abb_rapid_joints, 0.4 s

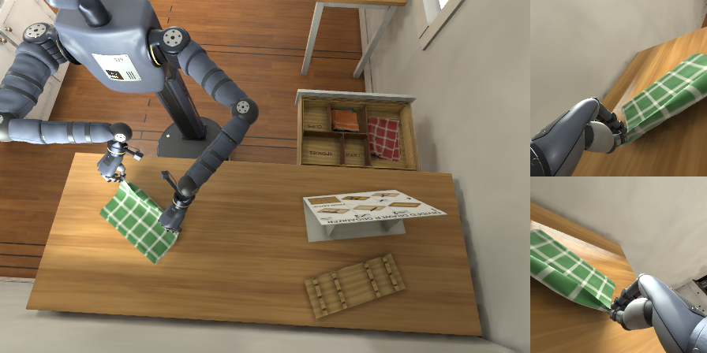R joints 93 9 -113 113 55 -106 143, 469 -47 248, 15 -11 -98, 79 -59 19, 0, tips 15 38 125, 20 52 126, 4 51 125, -13 47 122, -28 49 109. L joints 81 51 -96 90 79 -29 7, 640 193 250, 15 -11 -98, -79 59 -19, 0, tips 14 -38 125, 22 -51 126, 4 -51 126, -12 -47 122, -28 -49 109. Torso joints 743. Base. Camera 746 539 1202, -30 0 -95, -3 100 1
T_ROB_R: MoveAbsJ [93.4,9.2,-113.3,112.9,54.8,-105.8,142.6], vmax, fine, tool0;
T_ROB_R: g_MoveTo 0.0;
T_ROB_R: Set_thumb [15.1,38.0,125.1];
T_ROB_R: Set_index [20.4,51.7,126.0];
T_ROB_R: Set_middle [4.0,51.1,125.4];
T_ROB_R: Set_ring [-12.8,47.2,121.7];
T_ROB_R: Set_little [-27.6,48.8,109.2];
T_ROB_L: MoveAbsJ [81.1,50.6,-95.9,89.7,79.0,-29.4,6.8], vmax, fine, tool0;
T_ROB_L: g_MoveTo 0.0;
T_ROB_L: Set_thumb [14.5,-38.4,125.2];
T_ROB_L: Set_index [21.9,-50.8,125.8];
T_ROB_L: Set_middle [4.4,-50.7,125.7];
T_ROB_L: Set_ring [-12.2,-47.4,122.0];
T_ROB_L: Set_little [-28.0,-48.8,109.4];
Set_torso [743.0];
Set_base [0.0,0.0,0.0];

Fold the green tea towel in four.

T_ROB_R: MoveAbsJ [88.3,6.0,-114.9,111.2,53.9,-104.4,146.2], vmax, fine, tool0;
T_ROB_R: Set_thumb [16.7,56.3,118.5];
T_ROB_R: Set_index [19.7,41.4,121.9];
T_ROB_R: Set_middle [4.5,46.0,122.8];
T_ROB_R: Set_little [-27.6,48.7,109.2];
T_ROB_L: MoveAbsJ [78.0,52.7,-97.6,91.3,76.8,-29.1,7.2], vmax, fine, tool0;
T_ROB_L: Set_thumb [16.3,-57.6,118.1];
T_ROB_L: Set_index [20.1,-40.0,121.7];
T_ROB_L: Set_middle [4.5,-45.6,123.2];
T_ROB_L: Set_ring [-12.2,-48.0,122.0];
T_ROB_L: Set_little [-28.0,-49.3,109.4];
Set_base [-0.1,0.0,0.0];
